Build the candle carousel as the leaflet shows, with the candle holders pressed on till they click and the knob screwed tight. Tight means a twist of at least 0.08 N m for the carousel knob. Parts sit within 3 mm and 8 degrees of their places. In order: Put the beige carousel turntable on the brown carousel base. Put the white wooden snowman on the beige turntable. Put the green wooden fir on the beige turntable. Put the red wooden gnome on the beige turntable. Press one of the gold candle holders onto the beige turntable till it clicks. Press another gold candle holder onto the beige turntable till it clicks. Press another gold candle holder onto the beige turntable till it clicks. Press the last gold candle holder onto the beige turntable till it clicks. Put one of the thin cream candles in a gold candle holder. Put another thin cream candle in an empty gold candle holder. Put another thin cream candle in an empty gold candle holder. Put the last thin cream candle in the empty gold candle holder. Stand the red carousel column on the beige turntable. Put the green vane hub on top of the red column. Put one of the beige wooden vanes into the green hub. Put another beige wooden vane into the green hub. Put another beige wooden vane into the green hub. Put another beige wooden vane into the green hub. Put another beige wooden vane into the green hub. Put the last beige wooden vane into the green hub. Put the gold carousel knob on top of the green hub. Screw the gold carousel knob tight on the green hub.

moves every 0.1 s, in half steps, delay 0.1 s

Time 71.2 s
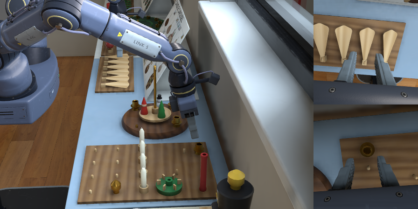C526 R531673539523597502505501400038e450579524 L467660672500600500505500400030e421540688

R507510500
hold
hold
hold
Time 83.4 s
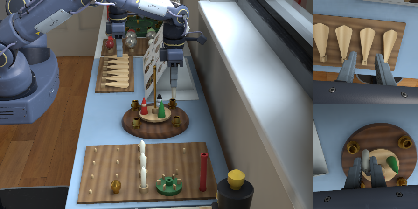C526 R515661602500600499505499400013e460570558 L467661672500600500505500400030e421540688

R497518518
hold
R498504501
hold
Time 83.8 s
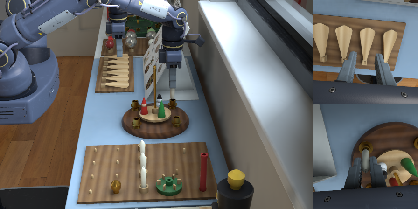C526 R515664606500600500505500400013e461571560 L467661672500600500505500400030e421540688

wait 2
R499500498
R499504498
R499512498e507512496
R497518499e508516497
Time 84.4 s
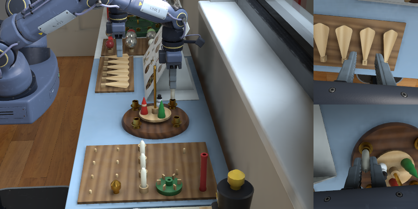C526 R515665606500600500505500400013e462572559 L467661672500600500505500400030e421540688

R498522501
R498520501
R498512501
hold
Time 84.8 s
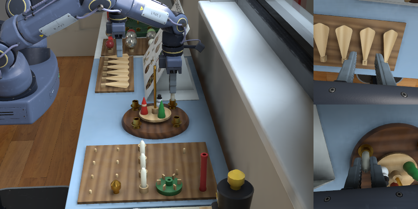C526 R515669606500600500505500400013e463575560 L467661672500600500505500400030e421541688

hold
R497500499500502500521
hold
hold
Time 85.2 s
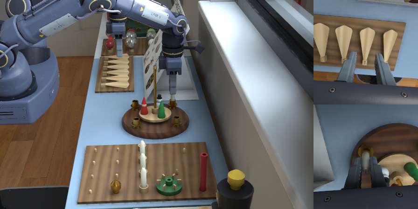C526 R515669606500600500504500400013e463575560 L467661672500600500505500400030e421541688

hold
hold
hold
R500494500
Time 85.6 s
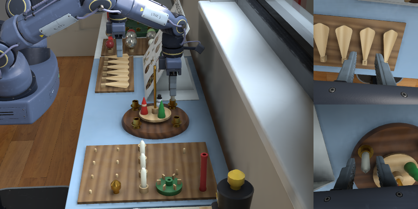C526 R515670606500600500504500400034e463575560 L467661672500600500505500400030e421541688

R499476498
R497456492
R493432474
R488420451
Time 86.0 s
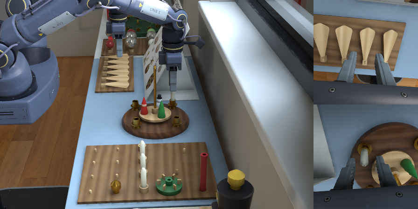C526 R515662604500600500505500400034e460570558 L467661672500600500505500400030e421541688

R482430416
R477454389e452464424
R472484371
R472502371
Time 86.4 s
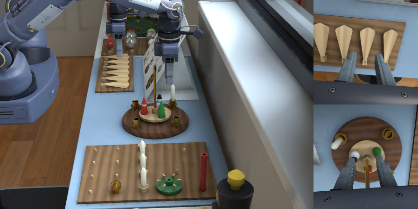C526 R510652583500600500505500400034e450562544 L467660672500600500505500400030e421540688

R470512367
R467514374
R462518373
R457520373e448496445
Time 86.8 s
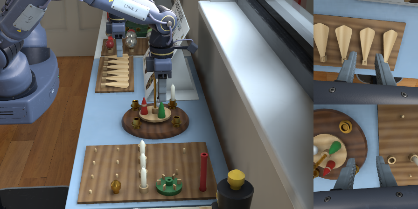C526 R504655556500600500505500400034e439559532 L467661672500600500505500400030e421540688

R453522378e451498448
R451524389
R458530408
R467536429
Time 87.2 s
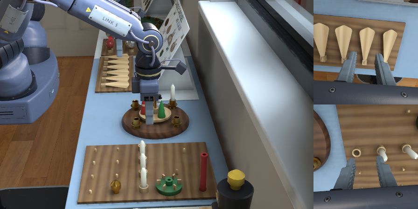C526 R495661533500600500505500400034e430558523 L467660672500600500505500400030e421540688

R480534461
R489526483
R495514496
R497504499
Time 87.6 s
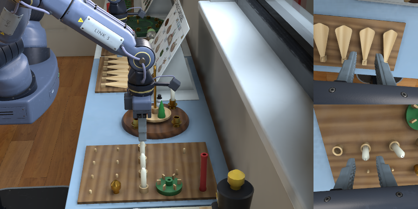C526 R492666527500600500505500400034e430560520 L467660672500600500505500400030e421540688

hold
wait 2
R499510503
R498524504
R497534502
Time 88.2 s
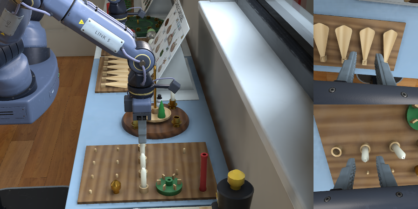C526 R492669528500600500504500400034e431561520 L467660672500600500505500400030e421540688

R497536502
R498532501
R498520501
R498508501
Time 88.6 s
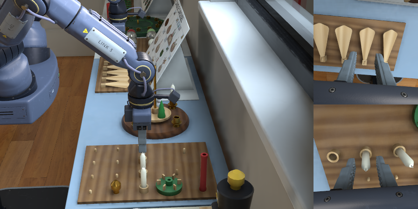C526 R492676528500600500505500400034e434565519 L467660672500600500505500400030e421540688

hold
hold
R497498499500498500476
hold
R498498501
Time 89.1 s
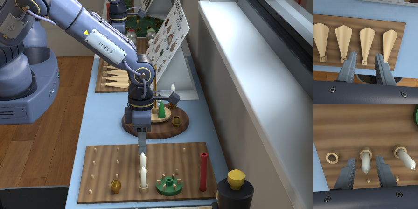C526 R492676528500600500505500400033e434565519 L467660672500600500505500400030e421540688

hold
hold
hold
R498496501
R498480501
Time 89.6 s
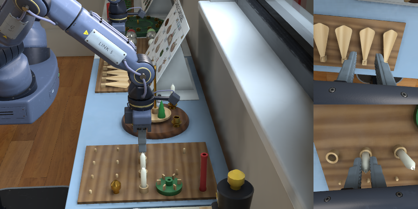C526 R492676528500600500505500400013e434565519 L467660672500600500505500400030e421540688

R498464501
R498460501
R498470501
R498482501
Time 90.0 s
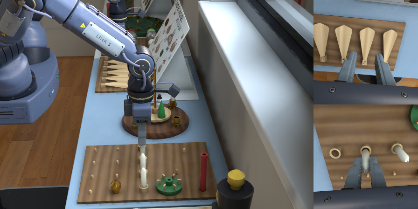C526 R492669528500600500505500400013e431561520 L467660672500600500505500400030e421540688

hold
hold
hold
R507494519
R519488540e514504508
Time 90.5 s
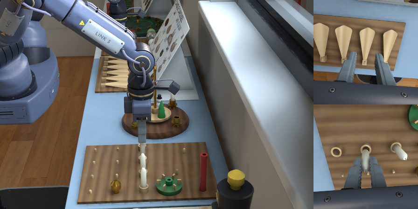C526 R492668528500600500505500400013e431561521 L467660672500600500505500400030e421540688

R535478570
R546472591
R555468609
R560470616
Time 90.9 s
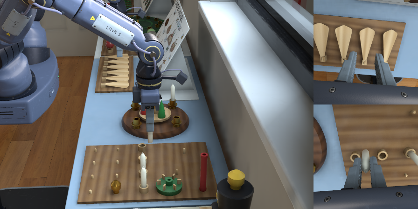C526 R500664543500600500505500400013e439562527 L467660672500600500505500400030e421540688

R560474616
R557480613
R549496597e552530548
R537512573
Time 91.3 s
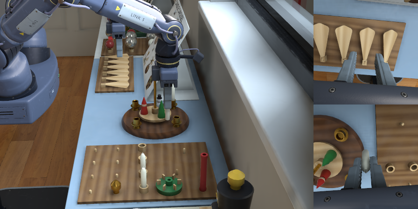C526 R513659567499600500505500400013e451566539 L467661672500600500505500400030e421540688

R522522545
R508522521501500497500
R500514504
hold
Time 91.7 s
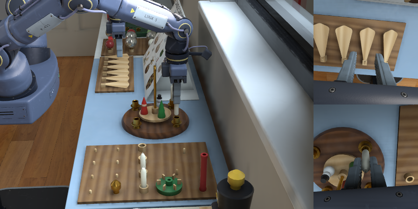C526 R517664575500600500505500400013e455570542 L467661672500600500505500400030e421540688

hold
hold
R500500500
R500504500
R499512498
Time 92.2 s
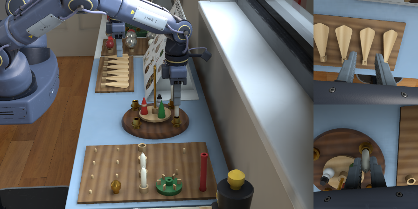C526 R517665575500600500505500400013e455570542 L467661672500600500505500400030e421540688

R497518499
R497522499
R498520501
R498512501
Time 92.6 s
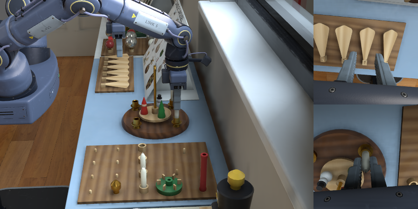C526 R517669575500600500505500400013e456572542 L467661672500600500505500400030e421540688

hold
hold
R498500501500500500521
hold
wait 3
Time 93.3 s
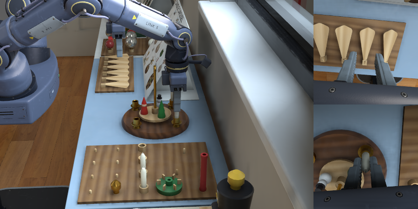C526 R517670575500600500505500400015e457572542 L467661672500600500505500400030e421540688

R499498498
hold
hold
R497488499
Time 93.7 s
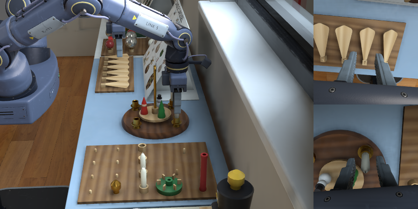C526 R517670575500600500505500400034e457572542 L467661672500600500505500400030e421540688

R497468499
R492446488
R485426469
R473434439
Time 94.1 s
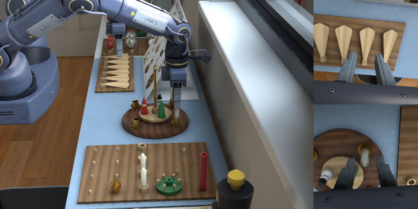C526 R517662573500600500505500400034e452567541 L467661672500600500505500400030e421540688

R461460409e446470449
R452492391e446482442
R450510380e447488443
R451516377e450492447
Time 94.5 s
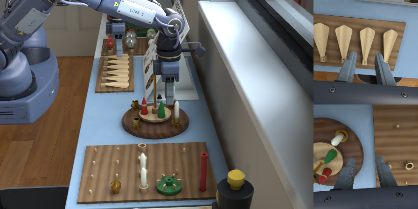C526 R508656554500600500505500400034e440561529 L467661672500600500505500400030e421540688

R452516379
R454514375
R455514381
R460516393
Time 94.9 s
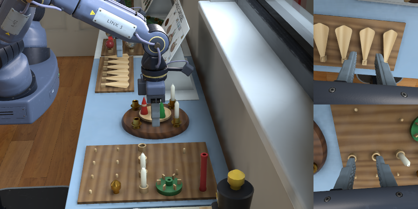C526 R499659528500600500505500400034e430560520 L467660672500600500505500400030e421540688

R468524412
R480528442
R487528468
R494518487
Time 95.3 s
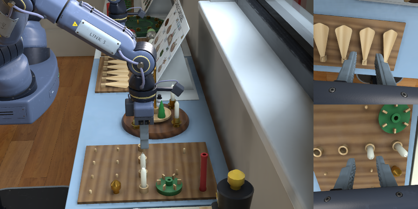C526 R493665512500600500505500400034e427563516 L467660672500600500505500400030e421540688

hold
R498500501
hold
hold
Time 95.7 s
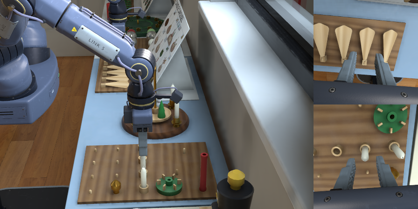C526 R493666511500600500505500400034e428564516 L467660672500600500505500400030e421540688

hold
R497510502
R497524502
R497536502
R498536501
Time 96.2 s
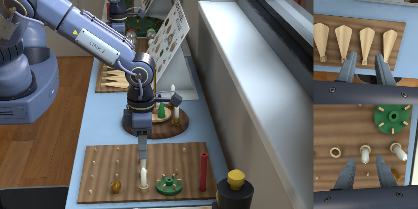C526 R493671511500600500505500400034e429566515 L467660672500600500505500400030e421540688

R497530502
R498520501
hold
R498502501
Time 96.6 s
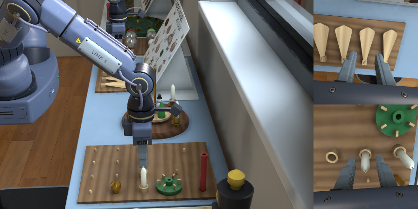C526 R493676511500600500505500400034e431568514 L467660672500600500505500400030e421540688

hold
R498498501500500500476
hold
hold
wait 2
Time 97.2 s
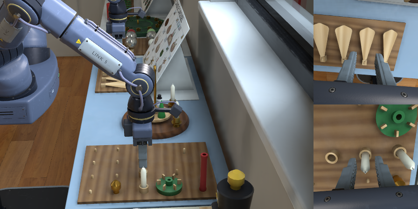C526 R493676511500600500505500400016e431568514 L467660672500600500505500400030e421540688

hold
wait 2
R498488501
R498470501e490492499
R499462503
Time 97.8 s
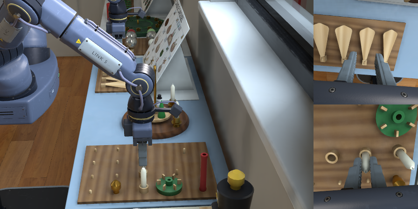C526 R493675511500600500505500400013e430567514 L467660672500600500505500400030e421540688

R497464502
R497474502
hold
R498496501
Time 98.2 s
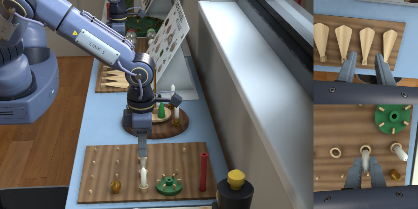C526 R493669511500600500505500400013e428565515 L467660672500600500505500400030e421540688

hold
hold
R494494520
R490490544
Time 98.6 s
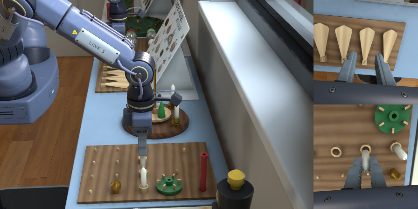C526 R492668512500600500505500400013e428564515 L467660672500600500505500400030e421540688

R483486575
R477482602
R475478620
R473478626
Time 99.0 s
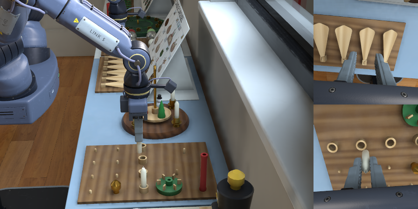C526 R489665532500600499505499400013e428557522 L467660672500600500505500400030e421540688

R473478629e505476535
R473478629
R474480630
R477482631
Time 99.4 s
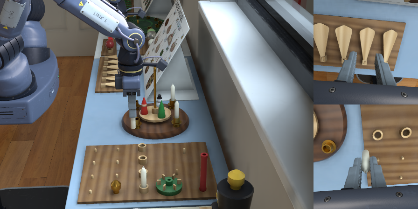C526 R484661558500600499505499400013e430552530 L467660672500600500505500400030e421540688

R482484632
R488486633
R497492630e552514552
R508500621
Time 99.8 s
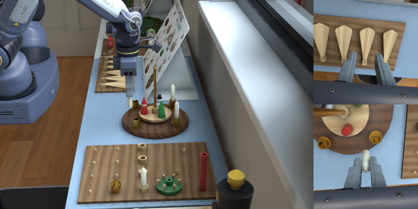C526 R481658586500600499505499400013e438552541 L467661672500600500505500400030e421540688

R511512602
R511520581
R507524548
R502522522
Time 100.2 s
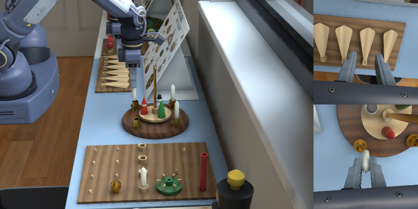C526 R484662603500600499505499400013e448557551 L467661672500600500505500400030e421540688

R499512506
hold
hold
R498502501
R498506501
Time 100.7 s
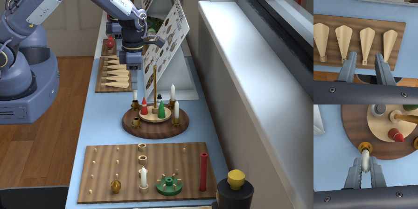C526 R484664604500600500505500400013e449558552 L467661672500600500505500400030e421540688

R498512501
R499518498
R499522498
R498520501
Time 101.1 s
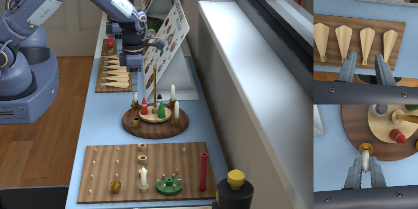C526 R484667604500600500505500400013e451559553 L467661672500600500505500400030e421540688

R498512501
hold
hold
R497498499500502500521
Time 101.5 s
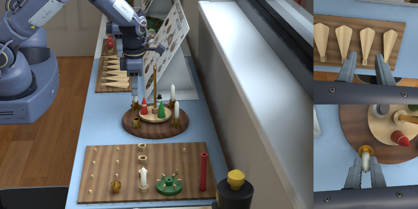C526 R484670604500600500505500400013e452560554 L467661672500600500505500400030e421540688

hold
R497498499500500500500
hold
hold
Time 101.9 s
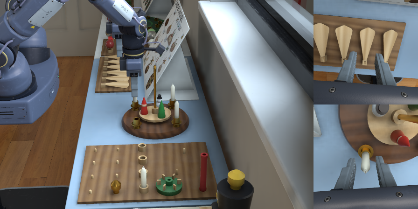C526 R484669604500600500505500400034e451560554 L467661672500600500505500400030e421540688

hold
R500496500
R499480498
R500458493
R501434476
R505426452e454470453
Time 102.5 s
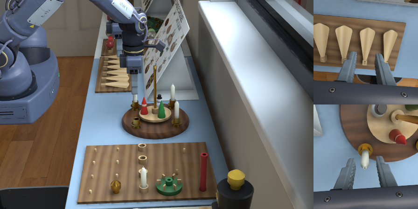C526 R484664603500600500505500400034e447556551 L467661672500600500505500400030e421540688

R508442419
R511466391
R512486374
R512496369
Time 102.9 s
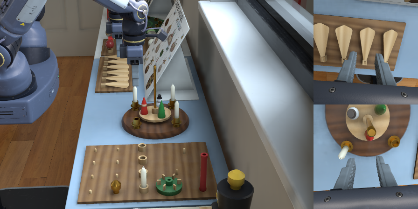C526 R486653585500600500505500400034e436552539 L467661672500600500505500400030e421540688

R511502365
R510504366e464506452
R510506366
R509506369
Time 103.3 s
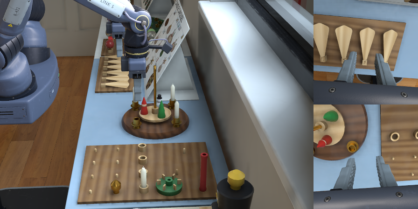C526 R489654557500600500505500400034e428552529 L467661672500600500505500400030e421541688

R510506370
R511508368
R509512369
R509514369e496534457
